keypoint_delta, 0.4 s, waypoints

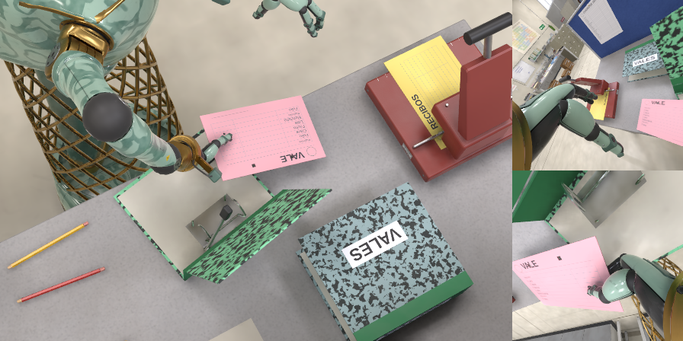R 17 1497 644, 70 26 67, -25 96 -11, 0, tips 12 33 104, 18 41 105, 2 42 104. L 111 1232 745, 0 100 0, -96 0 28, 81, tips 13 10 103, 18 -89 104, 3 -89 105. Camera 1565, 5 93 36, 100 -5 0

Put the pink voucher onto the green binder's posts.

R427514440460473538463473540t506534479i496474483m503491494 L498500497501500501501500501
